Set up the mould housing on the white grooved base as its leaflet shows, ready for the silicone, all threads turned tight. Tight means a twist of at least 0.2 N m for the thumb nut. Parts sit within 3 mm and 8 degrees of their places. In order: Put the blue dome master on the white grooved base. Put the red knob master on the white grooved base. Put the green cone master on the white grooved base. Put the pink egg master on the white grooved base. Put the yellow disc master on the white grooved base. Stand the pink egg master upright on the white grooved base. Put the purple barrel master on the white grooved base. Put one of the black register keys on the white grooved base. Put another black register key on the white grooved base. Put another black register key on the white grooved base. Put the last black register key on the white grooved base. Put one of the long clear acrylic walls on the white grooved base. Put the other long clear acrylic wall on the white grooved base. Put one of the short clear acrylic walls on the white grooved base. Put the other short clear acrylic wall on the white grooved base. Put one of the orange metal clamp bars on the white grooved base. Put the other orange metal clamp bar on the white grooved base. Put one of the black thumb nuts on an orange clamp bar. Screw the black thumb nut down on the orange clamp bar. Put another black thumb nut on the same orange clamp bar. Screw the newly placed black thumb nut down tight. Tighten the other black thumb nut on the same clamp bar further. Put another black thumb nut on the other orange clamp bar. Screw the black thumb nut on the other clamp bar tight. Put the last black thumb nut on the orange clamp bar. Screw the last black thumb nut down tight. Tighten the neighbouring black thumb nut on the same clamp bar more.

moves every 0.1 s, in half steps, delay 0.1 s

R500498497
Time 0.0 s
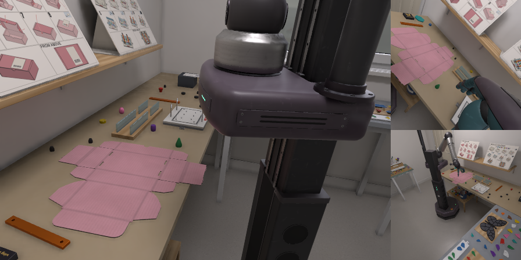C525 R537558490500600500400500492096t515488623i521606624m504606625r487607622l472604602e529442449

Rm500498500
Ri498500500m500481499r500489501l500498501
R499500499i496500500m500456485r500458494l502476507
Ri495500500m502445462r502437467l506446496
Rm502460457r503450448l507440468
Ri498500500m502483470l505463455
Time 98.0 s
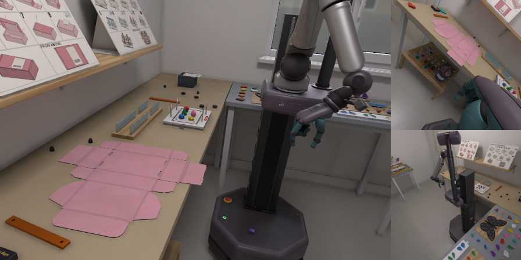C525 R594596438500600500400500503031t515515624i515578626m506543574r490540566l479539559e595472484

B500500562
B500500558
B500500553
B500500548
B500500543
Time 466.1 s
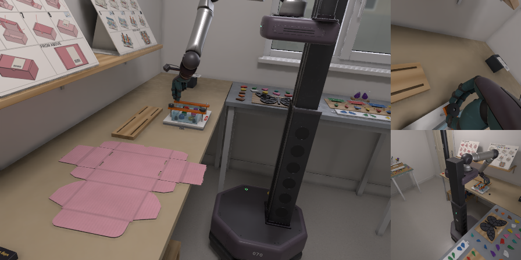C525 R482608571499600500473500596019t516528624i524561625m507563625r490541557l478541552e516486592

R503498499498638499500
R503498499498636499500
R503498499498622499500
R504498497499594497500
R504498497500562500500
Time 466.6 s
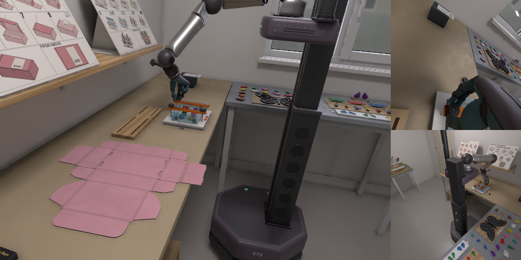C525 R482608571499600500564500576019t516529624i524562625m507563625r490542556l478542551e517498590

hold
R504496497500512500500
hold
hold
hold
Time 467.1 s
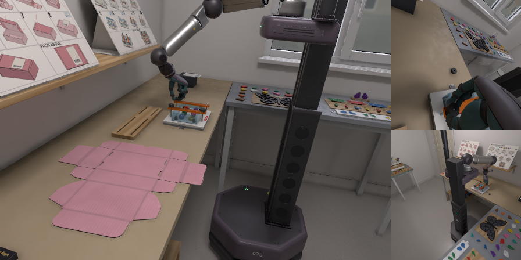C525 R482608571500600500583500555019t516529624i524562625m507564625r490542556l478542551e518501590

R503498499499492502500t500509498i499496499m499495498
R503498499499484502500t499500500i500499500m500499500
R503498499500472500500t500498500i500502500m500502500
R503498499500456500500t500496500i500504500m501504500
R501498498500424500500t499494500i500508500m500508500r500499502l500499501
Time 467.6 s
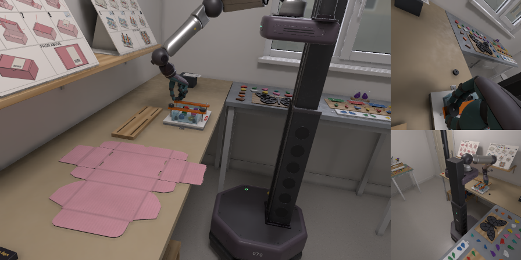C525 R482608571500600500576500566024t517526624i524565625m507566625r490542556l478542551e517500590

R500498500500392500500i500507500m500506500r500497503l501497503e490458502
R501498498500370500500t499498500r500499506l500499504
R503498499500360500500r500500504l500499503
R503498499500358500500r500499503l500501504
R504498500500358500500r500500502l501499504e502434517
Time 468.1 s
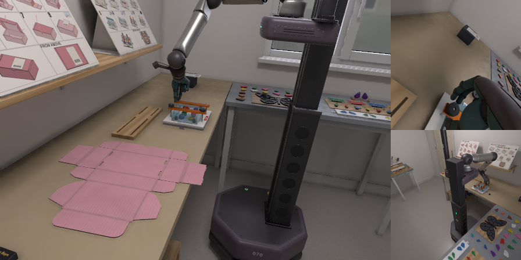C525 R482608571500600500508500600035t516522624i524571625m507572625r490540562l478540555e516492591

R504498500500360500500r500500502l501499504
R502498501500360500500r500500502e514446530
R502498501499360502500r500500502
R503498499499358502500r500500502
R504500500499358502500e545472565
